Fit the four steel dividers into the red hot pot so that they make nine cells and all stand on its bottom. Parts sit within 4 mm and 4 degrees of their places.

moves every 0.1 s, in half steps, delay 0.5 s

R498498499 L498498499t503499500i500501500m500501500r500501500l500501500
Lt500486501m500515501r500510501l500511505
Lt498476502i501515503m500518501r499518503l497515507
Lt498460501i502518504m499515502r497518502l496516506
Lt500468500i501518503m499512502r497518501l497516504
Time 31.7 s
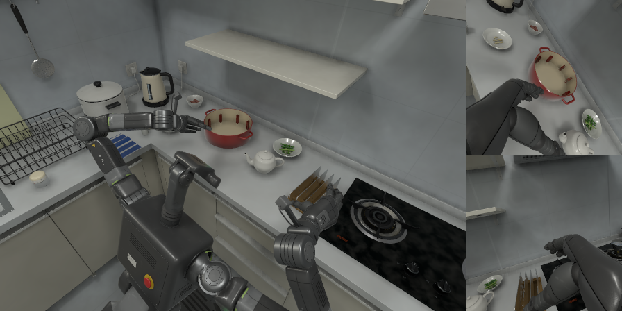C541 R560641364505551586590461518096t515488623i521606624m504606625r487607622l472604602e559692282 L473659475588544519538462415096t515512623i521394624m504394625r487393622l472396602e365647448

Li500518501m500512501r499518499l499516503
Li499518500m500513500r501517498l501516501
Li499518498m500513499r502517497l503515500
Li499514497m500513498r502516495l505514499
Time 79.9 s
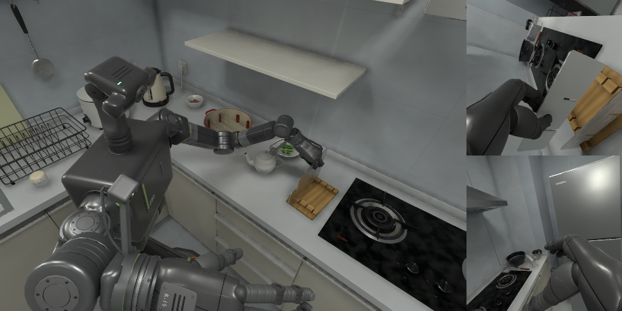C541 R511582282575550542563461433096t515488623i521606624m504606625r487607622l472604602e426631243 L586679440545586525436512576000t516457622i522444624m505445623r491462558l479462554e491680475

L410490588500504503500e410508534
L413492591500504503500
L416496595502504501500
L418500594502504501500
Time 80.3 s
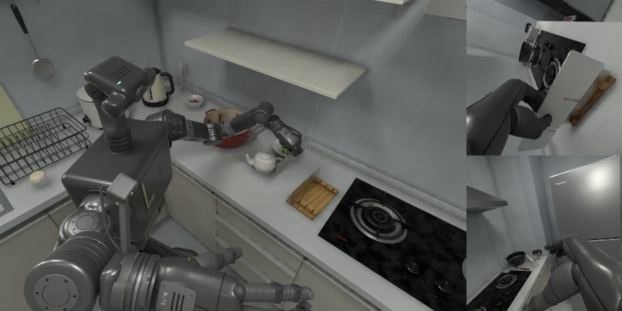C541 R511582283575550542563461433096t515488623i521606624m504606625r487607622l472604602e426631243 L564674457545586524438511578000t517457622i522444624m505445623r491462558l479462554e472679493

L422502596500504503500
L422506599500504503500
L425510602500504503500
L429514604
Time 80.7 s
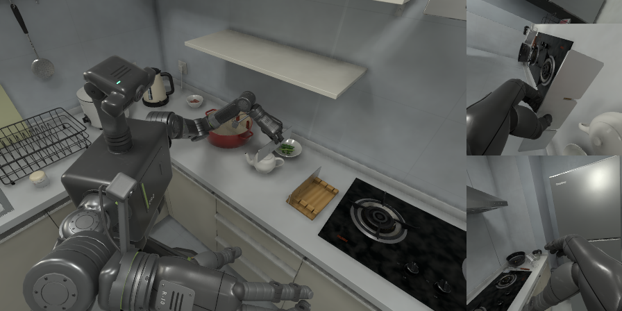C541 R511582283576550542563461433096t515488623i521606624m504606625r487607622l472604602e426631243 L549672471545586523440510580000t517457622i522444624m505445623r491462558l479462554e459681497

L433516605502504501500
L435520606
L437524605502504504500e463488511
L442526606e459476520
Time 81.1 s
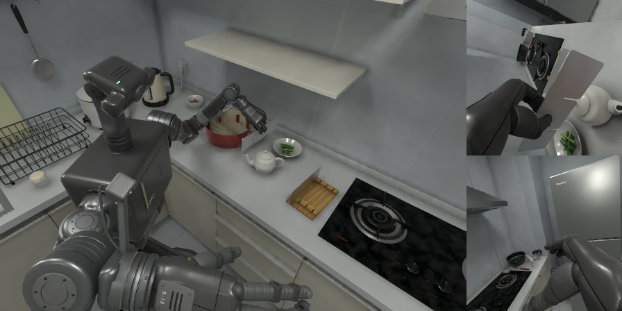C541 R511582283576550542563461433096t515488623i521606624m504606625r487607622l472604602e426631243 L534672490546586522443510581000t517457622i522444624m505445623r491462558l479462554e446684497

L445528608500504503500e468472521
L448530608502504501500e468464524
L451530603e471458526
L460524587502502501500e480462525
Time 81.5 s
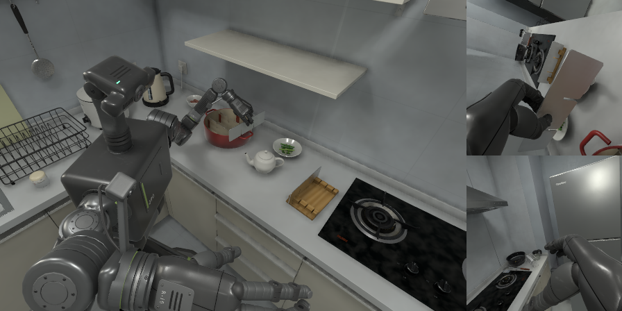C541 R511582283576550542563461433096t515488623i521606624m504606625r487607622l472604602e426631243 L520675510546586521445509583000t517457622i522444624m505445623r491462558l479462554e438686496

L470516567502502501500
L484508536
L495500514
hold
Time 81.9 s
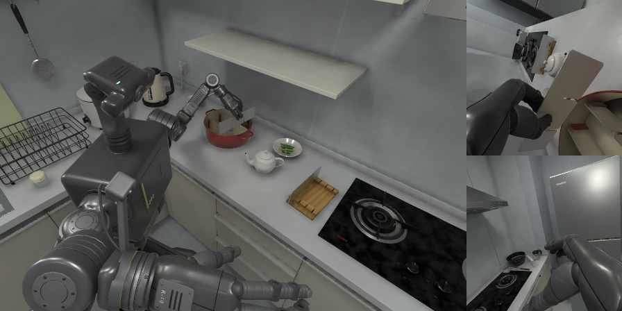C541 R511582283576550542563460433096t515488623i521606624m504606625r487607622l472604602e426631243 L509681531546587520447508585000t517457622i522444624m505445623r491462558l479462554e432681500

hold
hold
hold
hold
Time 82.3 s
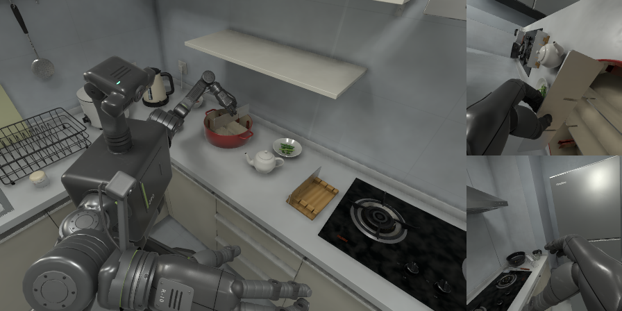C541 R511582283576550542563460433096t515488623i521606624m504606625r487607622l472604602e427631243 L502686545546587519449508586000t517457622i522444624m505445623r491462558l479462554e430675504

L502496494
L503496492
hold
hold
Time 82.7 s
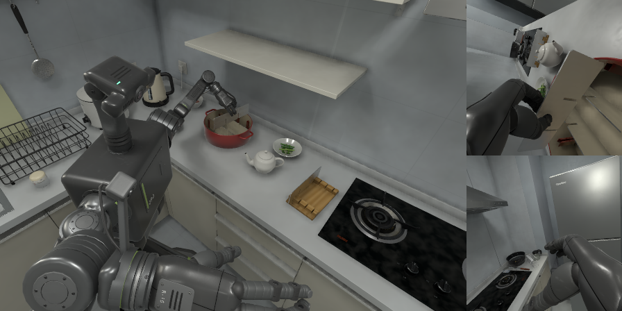C541 R511582283576550542563460433096t515488623i521606624m504606625r487607622l472604602e427631243 L502686546545587520449507586000t517457622i522444624m505445623r491462558l479462554e430675504

hold
L503506500499496502500
L506518499496492502500
L511526495496492502500
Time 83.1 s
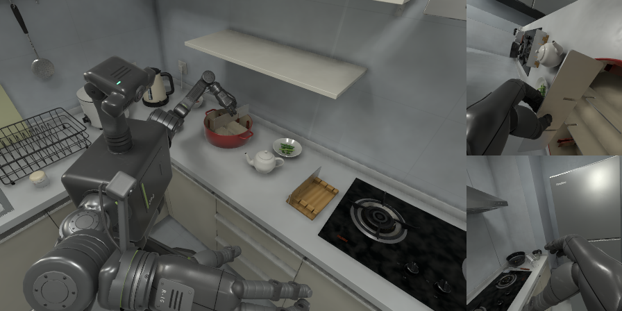C541 R511582283576550542563460433096t515488623i521606624m504606625r487607622l472604602e427631243 L503686545545587520449507585000t517457622i522444624m505445623r491462558l479462554e430675504

L511524491
L511524488
L508522489
L506524492
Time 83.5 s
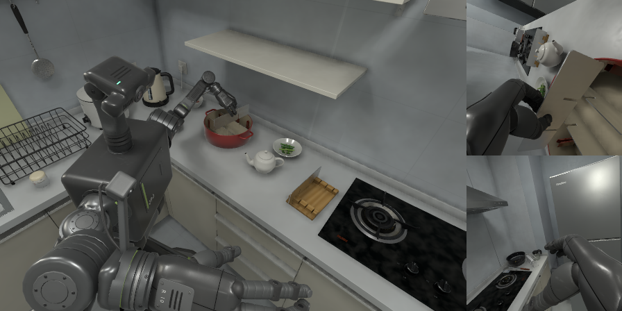C541 R511582283576550542563460433096t515488623i521606624m504606625r487607622l472604602e427631243 L503687545544587520447507585000t517457622i522444624m505445623r491462558l479462554e430675504

L503528495
L502534497
L501540498
L501544498
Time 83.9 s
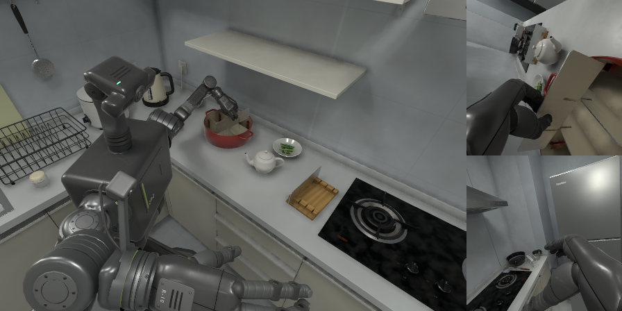C541 R511582283576550542563460433096t515488623i521606624m504606625r487607622l472604602e427631243 L504693544543588520445508583000t517457622i522444624m505445623r491462558l479462554e429678502

L501548498
L500546497
L500542497
L501524498
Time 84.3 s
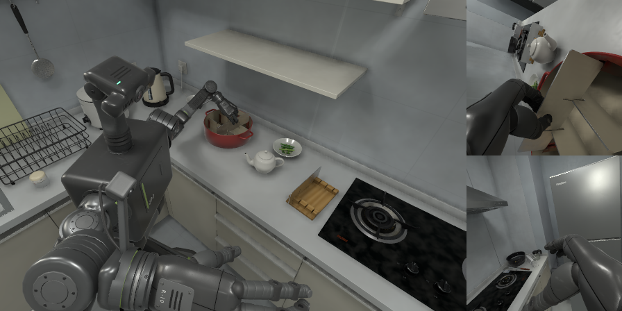C541 R511582283576550542563460433096t515488623i521606624m504606625r487607622l472604602e427631243 L505699544543588520445508583000t517457622i522444624m505445623r491462558l479462554e429680500

hold
L501498498
hold
hold
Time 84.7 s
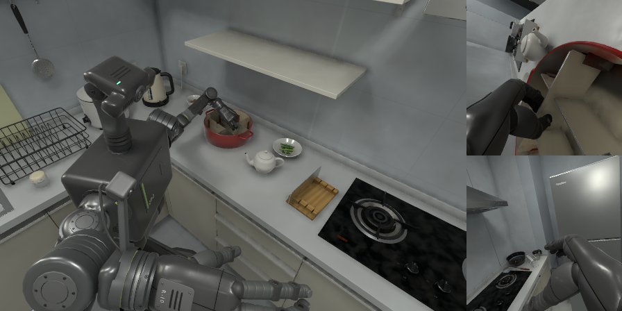C541 R511582283576550542563460433096t515488623i521606624m504606625r487607622l472604602e427631243 L505709544543588520445508583000t517457622i522444624m505445623r491462558l479462554e429683498

Lt500506500i500497500m500496500
Lt500505499i499497500
Li499496500m501496500
L501500498t500504500i500497500m500496500
Lt499503502m500498501
Lt499501502i500501501m499501501
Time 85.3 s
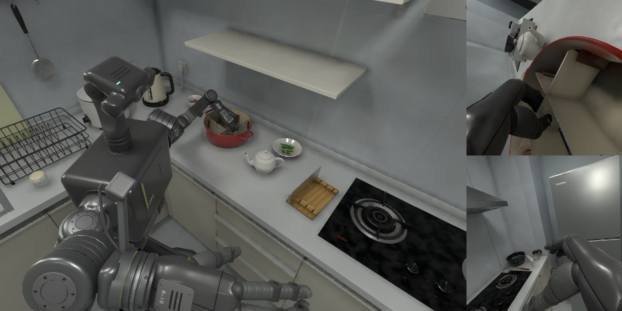C541 R511582283576550542563460433096t515488623i521606624m504606625r487607622l472604602e427631243 L505712544544588520445508583000t516457622i522444624m505445623r491462558l479462554e429684497

Lt499501502i500503500
Lt499502501i500502500m499502501
Li500500501m500500501
Lt500501501m500499502
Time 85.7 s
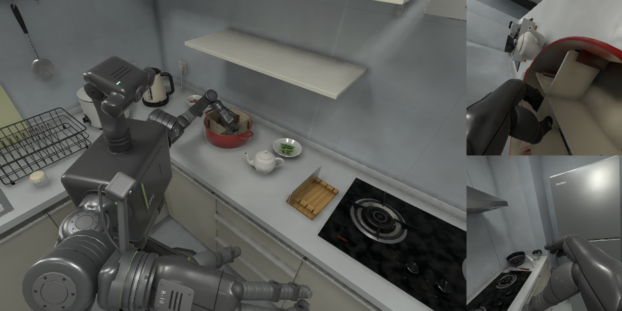C541 R511582283576550542563461433096t515488623i521606624m504606625r487607622l472604602e427631243 L505712544544588520445508583008t516463621i521439624m505440622r491462558l479462554e429684497

Lm500499501
hold
hold
L501470498
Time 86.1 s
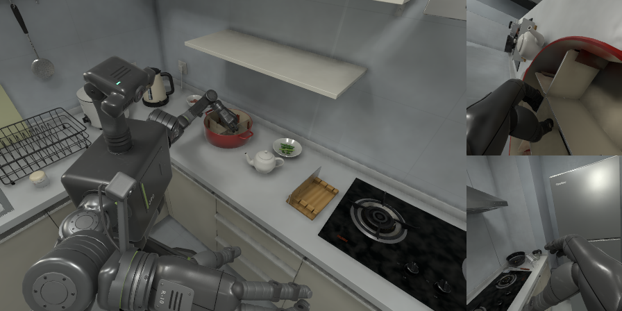C541 R511582283576550542563461433096t515488623i521606624m504606625r487607622l472604602e427631243 L505712544544588520445508583010t515466624i521440626m504441625r491462558l479462554e429684497

L501440498
L504410498
L509400491
L525402471
L544418448500498500500
L562442426498496499500
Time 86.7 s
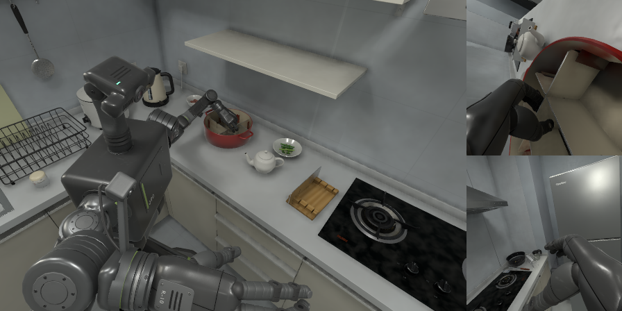C541 R511582283576550542563461433096t515488623i521606624m504606625r487607622l472604602e427631243 L505709544544588520445508583010t515466625i521441626m504440625r491462558l479462554e429683498

L573462415500496497500
L579474406500496497500
L580480405500496497500e520506497
L580484405498496499500
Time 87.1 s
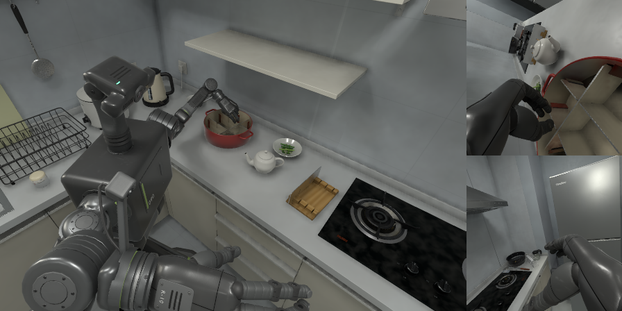C541 R511582283576550542563460433096t515488623i521606624m504606625r487607622l472604602e427631243 L507692542544588520445508583010t515466625i521441626m504440625r491462558l479462554e430679501

L579490406498496499500
L579494406500496497500
L579496406500496497500
L579498406500496497500
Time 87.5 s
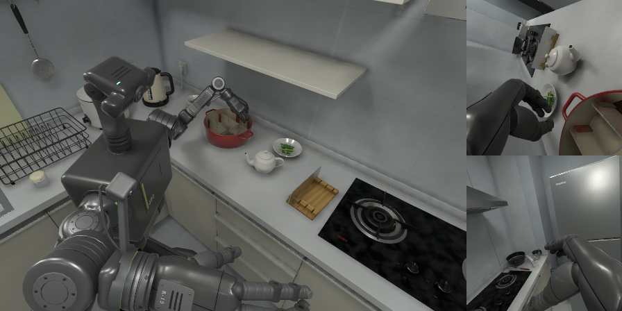C541 R511582283576550542563461433096t515488623i521606624m504606625r487607622l472604602e427631243 L519684526544587521443509582010t515466625i521441626m504440625r491462558l479462554e434681500

L580502405500496497500
L579506406500496497500
L579508406500496497500
L580512408500496497500e567492491
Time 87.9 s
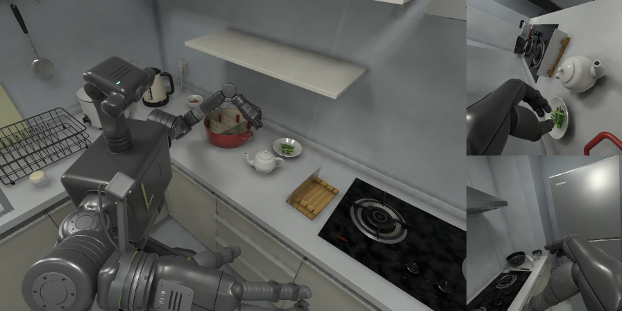C541 R511582283576550542563460433096t515488623i521606624m504606625r487607622l472604602e426631243 L535682508543587522440509580010t515466625i521441626m504440625r491462558l479462554e439680501

L580516408500496497500e576502480
L579520409500496497500e579512465
L577524410500496497500e580522454
L577526410500496497500e579528441
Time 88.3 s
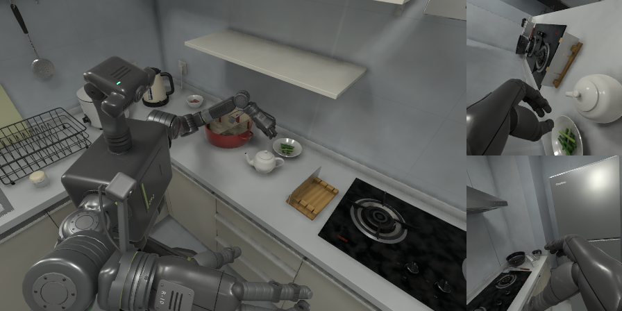C541 R511582283576550542563461433096t515488623i521606624m504606625r487607622l472604602e426631243 L551682487544587524438510578010t515466625i521441626m504440625r491462558l479462554e452676502

L575530411
L572530416500498497500
L568530421
L558528433
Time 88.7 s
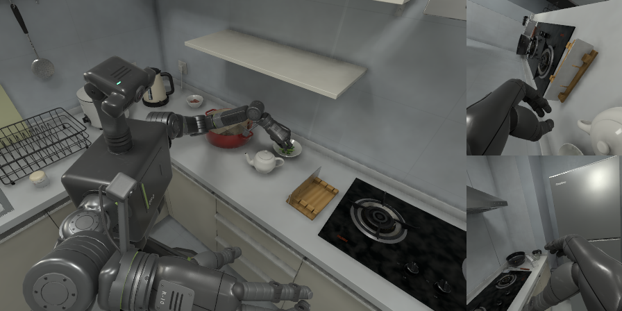C541 R511582283576550542563461433096t515488623i521606624m504606625r487607622l472604602e426631243 L564685471544587525436511576010t515466625i521441626m504440625r491462558l479462554e463677499

L544522448
L525512471
L510504490
hold
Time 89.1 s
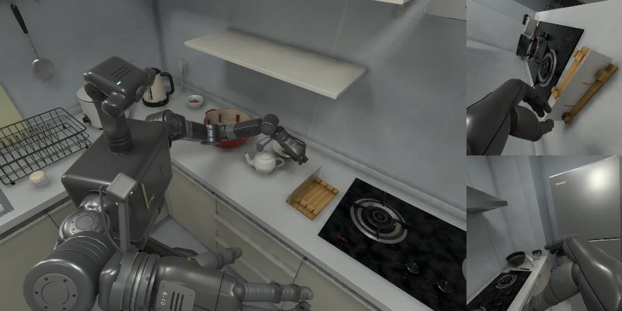C541 R511582283576550542563461433096t515488623i521606624m504606625r487607622l472604602e426631243 L580691452544586525434512574010t515466625i521441626m504440625r491462558l479462554e481682483

hold
hold
hold
L498500503
